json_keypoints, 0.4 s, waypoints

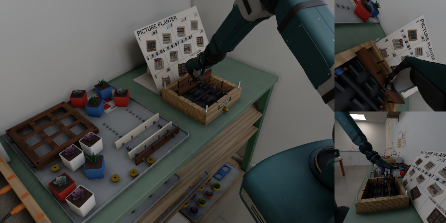R 734 13 93, 18 -29 -94, 91 41 5, 0, tips 15 38 124, 16 54 126, 7 45 62. Base. Camera -133 456 730, 72 -26 -65, -34 -94 -1
{"arm": {"points": [713.2, 47.9, 205.9, 725.4, 9.1, 92.5, 743.6, 17.4, 93.4], "thumb": [15.5, 38.0, 124.4], "index": [16.4, 54.5, 126.0], "middle": [6.7, 45.3, 62.5]}, "base": [0.0, 0.0, 0.000]}

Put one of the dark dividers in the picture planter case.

{"arm": {"points": [712.6, 48.6, 201.2, 724.7, 9.8, 87.9, 742.9, 18.0, 88.8], "thumb": [17.3, 45.6, 122.1], "index": [17.5, 46.9, 123.6], "middle": [6.6, 45.3, 62.4]}}
